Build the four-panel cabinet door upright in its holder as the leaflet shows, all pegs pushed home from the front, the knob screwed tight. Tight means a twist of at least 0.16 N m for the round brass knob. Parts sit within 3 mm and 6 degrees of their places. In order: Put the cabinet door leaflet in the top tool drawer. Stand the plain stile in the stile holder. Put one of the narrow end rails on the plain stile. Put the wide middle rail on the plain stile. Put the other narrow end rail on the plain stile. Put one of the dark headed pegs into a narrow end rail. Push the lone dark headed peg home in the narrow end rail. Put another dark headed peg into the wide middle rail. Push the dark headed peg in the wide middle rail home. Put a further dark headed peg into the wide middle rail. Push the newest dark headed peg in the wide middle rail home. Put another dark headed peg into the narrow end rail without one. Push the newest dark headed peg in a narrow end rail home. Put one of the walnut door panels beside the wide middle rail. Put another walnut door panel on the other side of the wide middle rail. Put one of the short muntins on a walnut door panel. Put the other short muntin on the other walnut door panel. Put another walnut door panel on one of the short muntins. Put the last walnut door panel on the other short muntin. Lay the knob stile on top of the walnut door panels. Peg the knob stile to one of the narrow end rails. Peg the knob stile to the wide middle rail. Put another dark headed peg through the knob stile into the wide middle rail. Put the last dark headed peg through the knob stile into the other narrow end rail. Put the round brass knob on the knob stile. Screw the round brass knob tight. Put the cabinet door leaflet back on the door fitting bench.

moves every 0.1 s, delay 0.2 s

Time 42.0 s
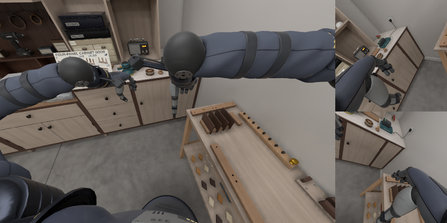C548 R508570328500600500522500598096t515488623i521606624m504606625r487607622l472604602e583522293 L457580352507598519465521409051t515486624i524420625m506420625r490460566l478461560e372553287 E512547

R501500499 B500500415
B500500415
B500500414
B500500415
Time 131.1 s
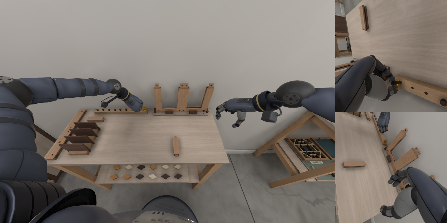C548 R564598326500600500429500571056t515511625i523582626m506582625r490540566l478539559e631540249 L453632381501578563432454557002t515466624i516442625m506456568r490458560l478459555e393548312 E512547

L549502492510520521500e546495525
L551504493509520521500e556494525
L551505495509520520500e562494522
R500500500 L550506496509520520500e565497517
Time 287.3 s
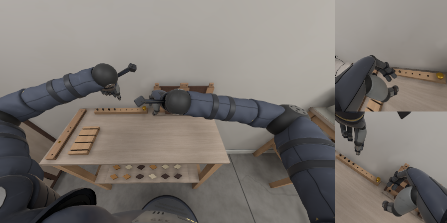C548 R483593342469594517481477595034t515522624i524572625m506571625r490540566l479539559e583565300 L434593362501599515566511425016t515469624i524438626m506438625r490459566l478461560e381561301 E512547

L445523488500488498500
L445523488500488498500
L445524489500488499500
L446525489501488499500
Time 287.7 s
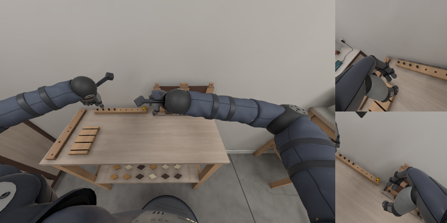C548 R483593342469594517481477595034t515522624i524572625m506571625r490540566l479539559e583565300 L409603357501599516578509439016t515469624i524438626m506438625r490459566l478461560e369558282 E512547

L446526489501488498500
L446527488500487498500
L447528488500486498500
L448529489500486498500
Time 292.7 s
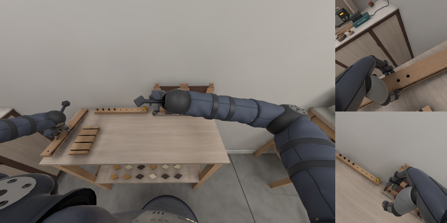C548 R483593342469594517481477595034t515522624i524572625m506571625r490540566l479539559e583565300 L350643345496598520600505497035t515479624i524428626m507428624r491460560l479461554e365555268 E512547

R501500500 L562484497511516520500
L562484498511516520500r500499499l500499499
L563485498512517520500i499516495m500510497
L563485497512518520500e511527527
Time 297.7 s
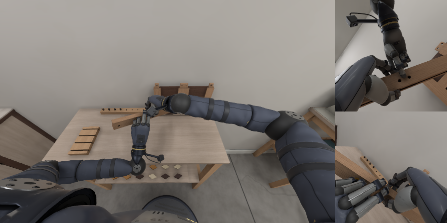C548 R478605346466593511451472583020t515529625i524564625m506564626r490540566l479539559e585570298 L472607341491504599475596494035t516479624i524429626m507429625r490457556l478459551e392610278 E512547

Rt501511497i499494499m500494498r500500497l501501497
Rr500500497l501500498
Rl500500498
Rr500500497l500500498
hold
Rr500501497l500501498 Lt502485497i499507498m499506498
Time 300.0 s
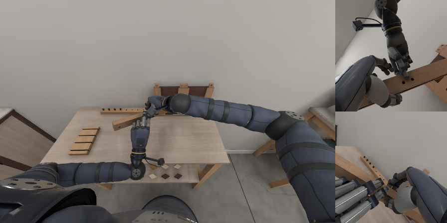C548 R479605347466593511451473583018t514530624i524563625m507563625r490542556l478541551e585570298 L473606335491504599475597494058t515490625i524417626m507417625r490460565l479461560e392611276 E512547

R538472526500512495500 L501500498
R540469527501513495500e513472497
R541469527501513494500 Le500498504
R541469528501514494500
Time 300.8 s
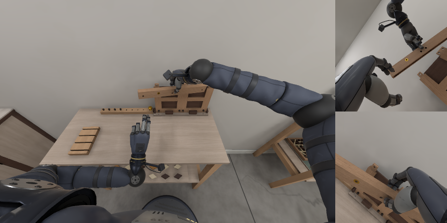C548 R511583370486597522480476595018t514530624i524563625m507563625r490542556l478541551e593552296 L473606331491504599475597494058t515490625i524417626m507417625r490460566l479461560e392612275 E512547

R517498538501512495500e478493509
R508507526501507497500e483499507
R503508513501503498500e489502505
R501504504
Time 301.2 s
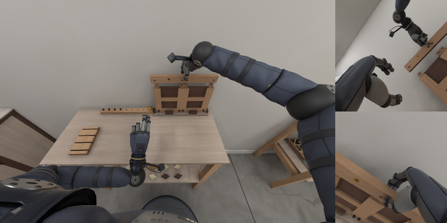C548 R523579387498597523497476597018t515530624i524563625m507563625r490543556l478541551e586547299 L473606331491504599475597494058t515490625i524417626m507417625r490460566l479461560e392612275 E512547

R500500500501501500500
hold
hold
R499500500498500500500
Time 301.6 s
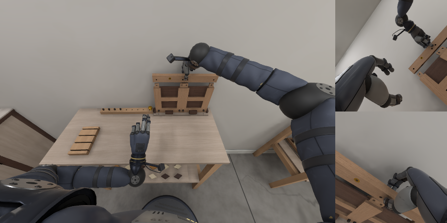C548 R524581391501597524500476597018t515530624i524563625m507563625r490543556l478541551e583548300 L473606331491504599475597494058t515490625i524417626m507417625r490460566l479461560e392611275 E512547

R500500500496500500500
R500499500496500499500
R499499500496500499500
R499500500496501499500
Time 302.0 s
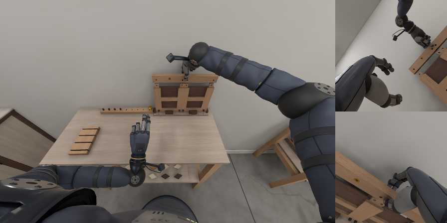C548 R524581391501598521500479598018t515530624i524563625m507563625r490543556l478541551e582548300 L473606331491504599475597494058t515490625i524417626m507417625r490460566l479461560e392611275 E512547

R499501500497501499500
R499503500
R500503500
R501502500
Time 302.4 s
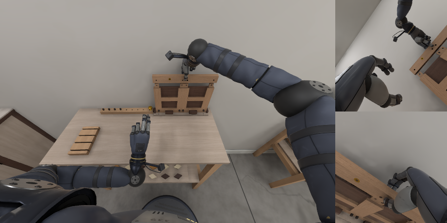C548 R524581391502599516501484599018t515530624i524563625m507563625r490543556l478541551e580547301 L473606331491504599475597494058t515490625i524417626m507417625r490460566l479461560e392611275 E512547

hold
hold
hold
hold
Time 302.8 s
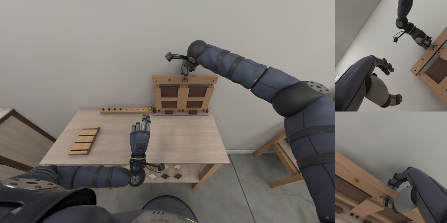C548 R524583391502599516501484599018t515530624i524563625m507563625r490543556l478541551e579548301 L473606331491504599475597494058t515490625i524417626m507417625r490460566l479461560e392611275 E512547

R500499499
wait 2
R500499499499499501500
hold
R500500500
R500502500
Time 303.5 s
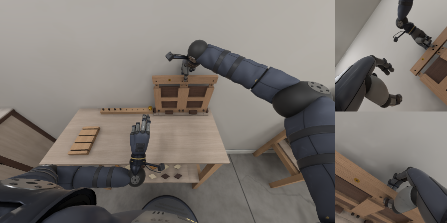C548 R524583391501599515500485599018t515530624i524563625m507563625r490543556l478541551e580548301 L473606331491504599475597494058t515490625i524417626m507417625r490460566l479461560e392611275 E512547

R500504500
R500505499
R500503499
hold
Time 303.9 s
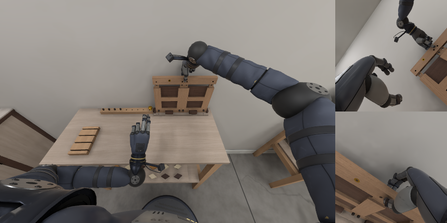C548 R524584391501599515500485599018t515530624i524563625m507563625r490543556l478541551e580548301 L473606331491504599475597494058t515490625i524417626m507417625r490460566l479461560e392611275 E512547

hold
hold
R500494499
R500489499
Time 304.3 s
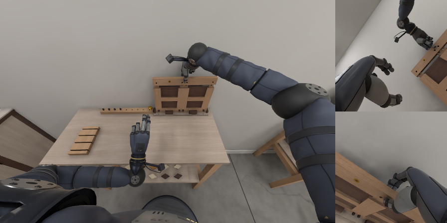C548 R524585391501599515500485599018t515530624i524563625m507563625r490543556l478541551e580549301 L473606331491504599475597494058t515490625i524417626m507417625r490460566l479461560e392611275 E512547

R500486500t500511497i500496499m499494498
R500488500500499501500
R501494500500500502500
R502500500499500503500
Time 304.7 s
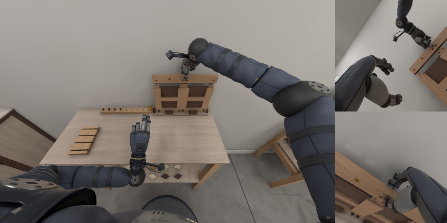C548 R524581391501599515500485599018t515530624i524563625m506563625r490543556l478541551e580547301 L473606331491504599475597494058t515490625i524417626m507417625r490460566l479461560e392611275 E512547

hold
hold
hold
R499501499501501498500
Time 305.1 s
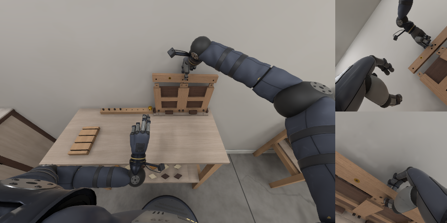C548 R524581391498599514500486599018t515530624i525563625m506563625r490543556l478541551e580548301 L473606331491504599475597494058t515490625i524417626m507417625r490460566l479461560e392611275 E512547

R498502499501501497500
R498503499
R500504500500500499500
hold
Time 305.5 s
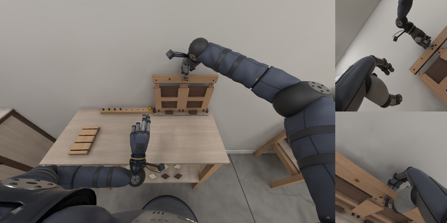C548 R524581391501599515500485599018t515530624i525563625m506563625r490543556l478541551e580548301 L473606331491504599475597494058t515490625i524417626m507417625r490460566l479461560e392611275 E512547

hold
R500499499
hold
hold
hold
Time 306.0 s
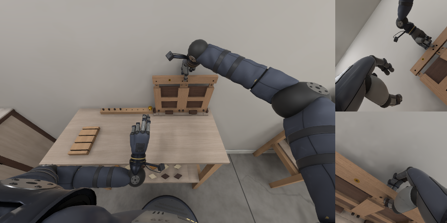C548 R524583391501599515500485599018t515530624i525563625m506563625r490543556l478541551e579548302 L473606331491504599475597494058t515490625i524417626m507417625r490460566l479461560e392611275 E512547

R500500500500500501500
R500501500
R500503499
R500504499e502498499
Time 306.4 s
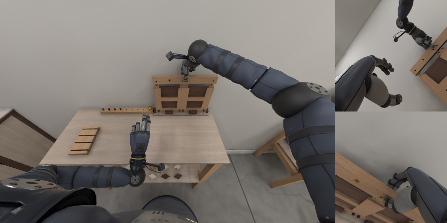C548 R524583391501599514500486599018t515530624i525563625m506563625r490543556l478541551e580549301 L473606331491504599475597494058t515490625i524417626m507417625r490460566l479461560e392611275 E512547

R500504500
hold
hold
hold
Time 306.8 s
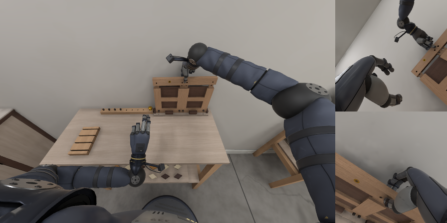C548 R524585391501599514500486599018t515530624i525563625m506563625r490543556l478541551e580549301 L473606331491504599475597494058t515490625i524417626m507417625r490460566l479461560e392612275 E512547

R500502499
R500506499
R501508499
R500508500
R500508500
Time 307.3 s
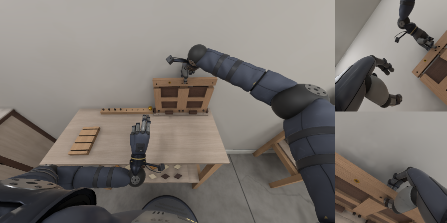C548 R524587391501599514500486599018t515530624i525563625m506563625r490543556l478541551e580550301 L473606331491504599475597494058t515490625i524417626m507417625r490460566l479461560e392612275 E512547

R500507499
R500504499
hold
R500500499499500500500
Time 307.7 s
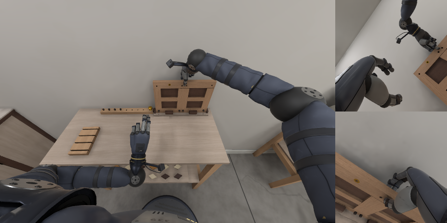C548 R524591391501599514500486599018t515530624i525563625m506563625r490543556l478541551e580552301 L473606331491504599475597494058t515490625i524417626m507417625r490460566l479461560e392612275 E512547

hold
R500500500
hold
Lt500502500i499497500m499504499
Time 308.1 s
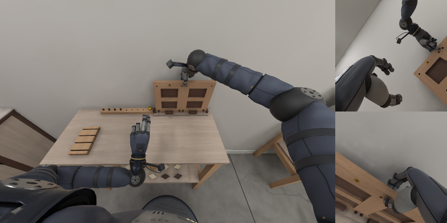C548 R524591391501599514500486599018t515530624i525563625m506563625r490543556l478541551e580552302 L473606331491504599475597494058t515490625i524417626m507417625r490460566l479461560e392612275 E512547

Lt500509501i497489501m498518489
Lt500517500i495486500m498532472
Lt500519498i494482498m500532460
Lm498518465
Lm501508478
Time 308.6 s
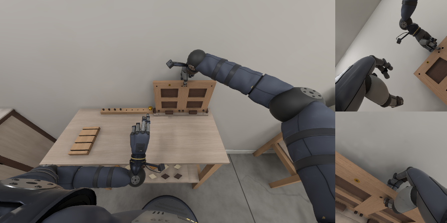C548 R524591391501599514500486599018t515530624i525563625m506563625r490543556l478541551e580552302 L473606331491504599475597494062t515499625i521406626m507438612r490460566l479461560e392612275 E512547

Li498499499
Lt500501500m501501496
Lt500501500i499498499
hold
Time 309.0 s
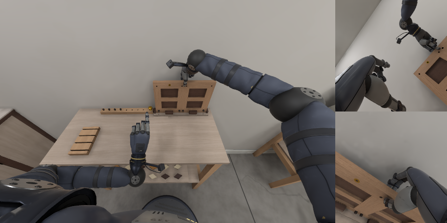C548 R524591391501599514500486599018t515530624i525563625m506563625r490543556l478541551e580552302 L473606331491504599475597494070t515511623i516396624m506457576r490460566l479461560e392612275 E512547

hold
Rt501508498i499497499m500496498 L493503507495500501500t500496501i499504500
Rt500503500i500499500m500498500 L485506516490500504500t500488501i500512500
R500501500t500499500i500501500m500501500 L476510526484499506500t500489501i500510500
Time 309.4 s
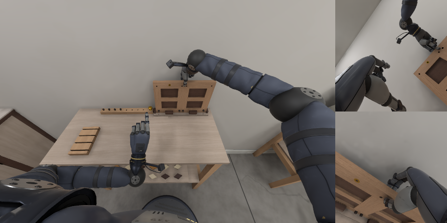C548 R524591391501599514500486599018t515530624i525563625m506563625r490543556l478541551e580552302 L473606331491505599475596493070t515512623i515398625m506457575r490460566l479461560e392612275 E512547

R500499500t500498500i500502500m500502500 L469513534480498507500t500487500i500507499
R500489499t500497500i500503500m500503500 L464515540476498509500t500488500i500509499
R500478496t500496500i500504500m500504500 L461517543473499510500t500487500i500511500
R500475481t500496500i500505500m500505500r500499502l500500503 L459518544473498510500t500487500i500512500
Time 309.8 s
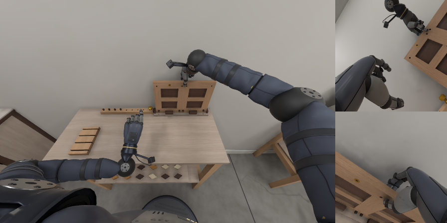C548 R524590391501599514500486599022t515528624i525565625m506565625r490543556l478541551e580552302 L461612344487529595466588468049t515497624i515411626m506457575r490460566l479461560e383602276 E512547

R502479464501499500500r500498506l500499503e525487490 L459518545473498511500t500489500i500512500
R507487458503497501500i499502500r500499504l501498506e536493484 L460518546472498511500t500490500i500512500
R513496457506494503500l500499503e543502479 L459517545472498510500t500491500i500511500
R522505459511490506500r500500502l500500502 L459518546472498510500t500491500i500505500
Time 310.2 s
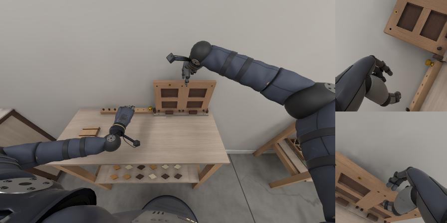C548 R525580381500599516499484599031t515524624i525570625m506570626r490541560l478541554e586547299 L444622363477561576454562436026t515482624i515426625m506457575r490460566l479461560e374583279 E512547

R530513460516486508500l500500502 L460518547473498510500t500499499i500504499e507489521
R536518458519483509500r500500502 L466516543475499509500t501489497i502515496m500500498r500499498l500499498
R538519455520482509500r500500502 L471514538478499507500t500499500i500502500m500499500r500500501l500499500
R538519453521482510500r500500502l501500501 L477511528484499506500t501490498i501508498m500500498r500500499l500500499
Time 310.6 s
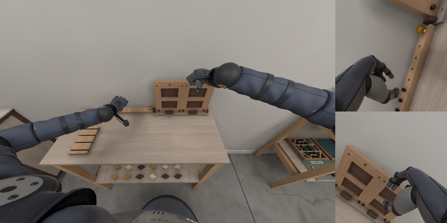C548 R536584361485592538483460590031t515524624i524570625m506570626r490541563l478540558e616556278 L424632384462583541450519416011t515473623i516438624m506457574r490460565l479461559e375575288 E512547

R535518455520482509500r500500502l501500501 L483507519489499504500t499503502i498493502m500500501r500500501l500500501
R527514465516485507500 L491504509494500502500t499502501
R518511476511489505500r500499501l500499501 L497502503
R513510482508492504500r500499501 Li500497500
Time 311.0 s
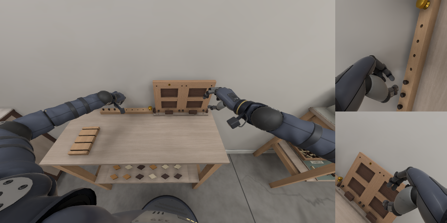C548 R549590344464575556469434569031t515524624i524570625m506570626r490541565l479540559e632569245 L416635393456586525450500413008t515471624i515438625m506457574r490460565l479461559e380575296 E512547

R514509483508493504500
R515509483508492504500
R516509482508492503500
R516509482508493503500
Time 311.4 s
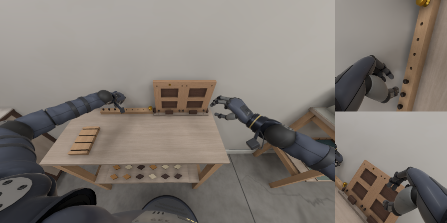C548 R555593336453565560466424556031t515524624i524570625m506570626r490540566l478539560e633576230 L416636393456586525450500413011t515472624i515435625m506457574r490460566l479461559e381575296 E512547

R515509483508493504500
R514508484508493504500
R513507485508493504500
R510506489506495503500
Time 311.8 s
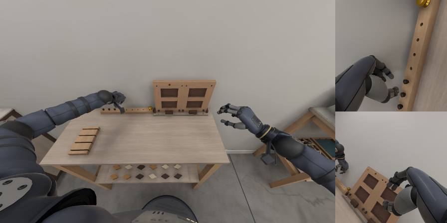C548 R561596329444556561464417543031t515524624i524570625m506570626r490540566l478539560e632582221 L416636393456586525450500413011t515472624i515435625m506457574r490460566l479461559e380575296 E512547

R505503495
hold
R500500500500500500500
hold
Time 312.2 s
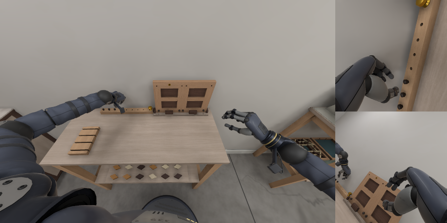C548 R564598325439550562465413535031t515524624i524570625m506570626r490540566l478539560e630585216 L416636393456586525450500413011t515472624i515435625m506457574r490460566l479461559e380575296 E512547

R500500500
L500505499
L499515499
L499522499499499500500
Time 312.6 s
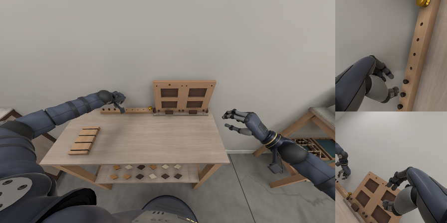C548 R564598325439550562465413535031t515524624i524570625m506570626r490540566l478539560e630585216 L416637393456586525450500413011t515472624i515435625m506457574r490460566l479461559e380576296 E512547

L500522500
L500516500
L500507500
hold
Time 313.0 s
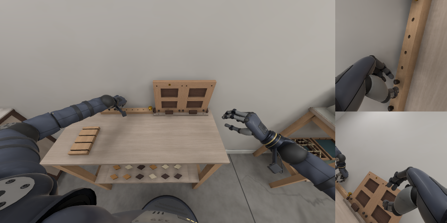C548 R564598325439550562465413535031t515524624i524570625m506570626r490540566l478539560e631585216 L416645393456587524451499413011t515472624i515435625m506457574r490460566l479461559e382579296 E512547

hold
L501500500t500495500i500504500
hold
Lt500495500i500504500
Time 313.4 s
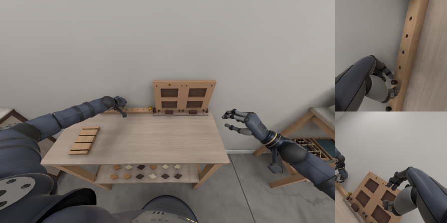C548 R564598325439550562465413535031t515524624i524570625m506570626r490540566l478539560e630585216 L416646393456587524451499413010t515471624i515436625m506457574r490460566l479461559e383580297 E512547

Lt500496500i500504500
Lt500496500i500504500
Lt500496500i500504500
Lt500497499i500503499
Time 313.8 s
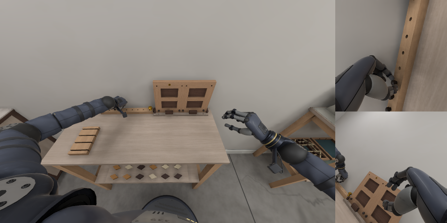C548 R564598325439550562465413535031t515524624i524570625m506570626r490540566l478539560e630585216 L416646393456587524451499413003t515466624i516440625m506457574r490460566l479461559e383580297 E512547

Lt501493497i501507497m500500497r500500498l500500498
Lt501491496i501509496r500500497
Lt501491497m500500497l501500497
L499496500t501491497m500500497r500500497
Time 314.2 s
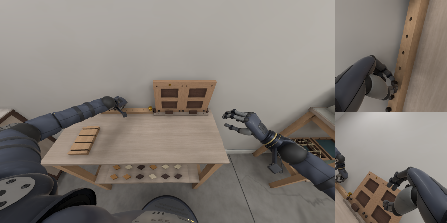C548 R564598325439550562465413535031t515524624i524570625m506570626r490540566l478539560e630585216 L416646393456587524451499413001t515465624i516441625m506456573r490460565l479461558e383580297 E512547

L500490500i501509498m500500497r500500497l501499498
L500484500m500500497l500500498
L500480500m500500497r500500497l500500498
L503478497502503502500
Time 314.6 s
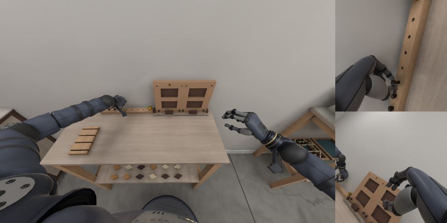C548 R564598325439550562465413535031t515524624i524570625m506570626r490540566l478539560e630585216 L416643393456587524451499413001t515464624i516441625m506456569r491460561l479460556e382579296 E512547

L508479491504506506500t501491498m500500497r499499497l500499498
L517481484507510510500
L527485479510514514500m500500497l500499498
L538487478513516517500e498501497
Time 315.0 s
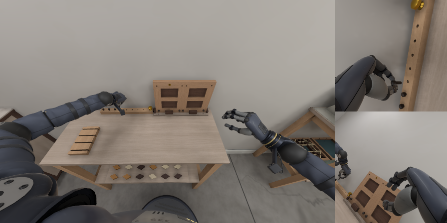C548 R564598325439550562465413535031t515524624i524570625m506570626r490540566l478539560e631585216 L418633391453582531445500416001t515465624i516442625m507456566r490459558l479460553e380575295 E512547

L546486480514518518500m500499498r500499499l500499498
L553486483513518518500
L557487486513518518500
L559487489513517517500r500498499
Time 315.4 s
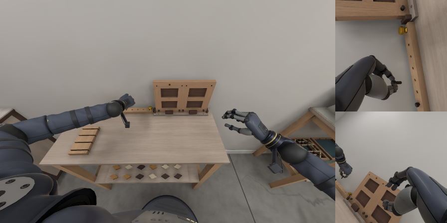C548 R564598325439550562465413535031t515524624i524570625m506570626r490540566l478539560e630585216 L435626383446560559426499433001t515464624i516442626m507455563r490459557l478459551e379576293 E512547

L558487491512516516500e526516521
L558488493511515516500e529514523
L559488495511515515500e532512524
L560488496511515514500
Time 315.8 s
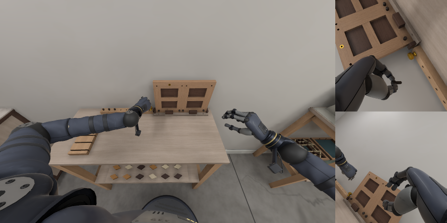C548 R564598325439550562465413535031t515524624i524570625m506570626r490540566l478539560e630585216 L461619378452534581413489453001t515464624i516442626m507455563r490457556l478458550e388584300 E512547

L559488497511514514500
L558489498510514514500
L558488499510514514500e538501521
L558488499510514513500e538497521
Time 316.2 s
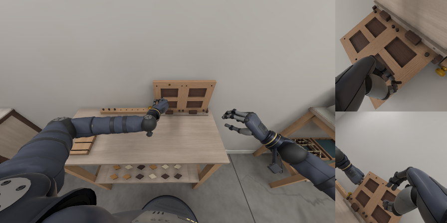C548 R564598325439550562465413535031t515524624i524570625m506570626r490540566l478539560e630585216 L488613377466510594408476469001t515464624i516442626m507455563r490457556l478458550e403589310 E512547

L558488499510514513500e539495519
L558489499509514514500e540493517
L558488499510514514500e539491515
L558488498510514513500e539487514
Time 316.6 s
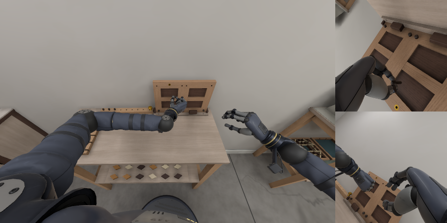C548 R564598325439550562465413535031t515524624i524570625m506570626r490540566l478539560e630585216 L515607376486489599410460483001t515464624i516442626m507455563r490457556l478458550e420588319 E512547

L557487498510514513500e539485512
L557487498510515514500
L556487498510515515500
L549487499509513513500
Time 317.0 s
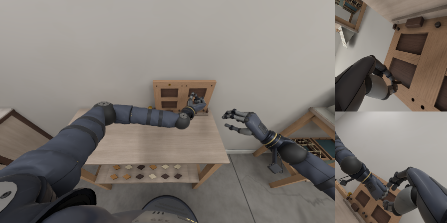C548 R564598325439550562465413535031t515524624i524570625m506570626r490540566l478539560e630585216 L544600375514472595419442495001t515464624i516442626m507455563r490457556l478458550e442582326 E512547

L539489502507511510500
L525494507505508507500
L510497513502504504500
L501499513
